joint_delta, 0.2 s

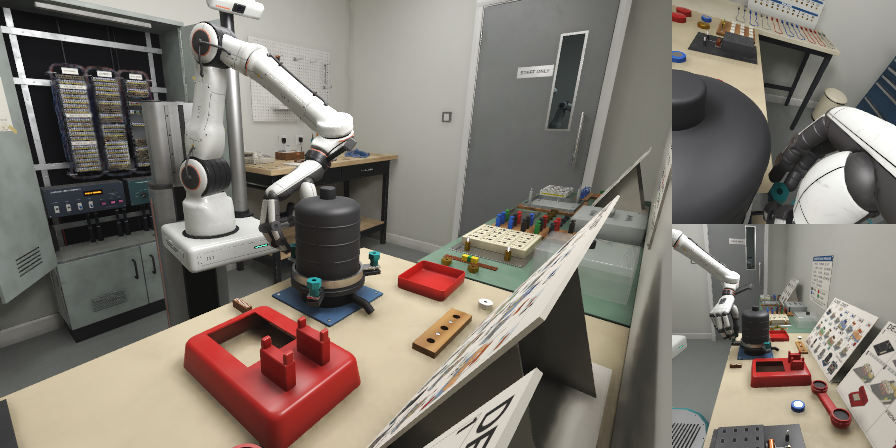R joints -26 6 120 -63 91 129, 489 39 93, 25 -8 -97, -31 -95 0, 23, tips 22 44 176, 34 88 178, 9 89 177, -14 57 91, -30 56 82. Torso joints 465. Base. Camera 1123 -361 361, -74 61 -29, 63 77 1

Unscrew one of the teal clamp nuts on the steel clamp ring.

R523578402529625551494t499502500i499497500m500496500r500501503l501500503 B500500500
